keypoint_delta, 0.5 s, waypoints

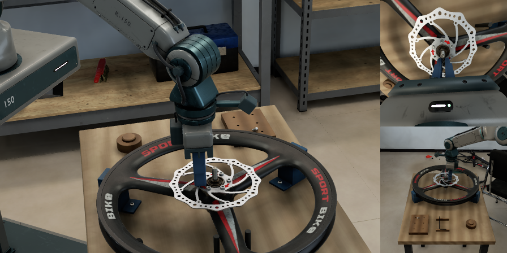R -12 637 922, 1 100 0, 3 0 -100, 7. Camera 745, -2 50 86, 100 5 0

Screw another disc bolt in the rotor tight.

R500500500498501493502500506
